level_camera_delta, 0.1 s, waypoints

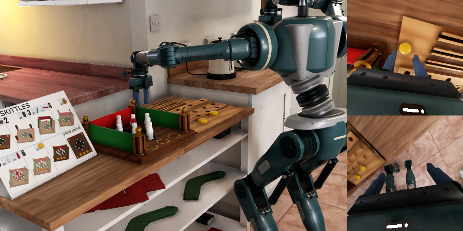R 462 247 1967, 0 100 0, 89 0 46, 110. L -165 485 1768, 0 100 1, 64 -1 77, 43. Base. Camera 1295, -1 30 95, 100 4 0

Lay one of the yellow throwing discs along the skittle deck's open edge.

R500500500 L500510500500500500514 B500500500
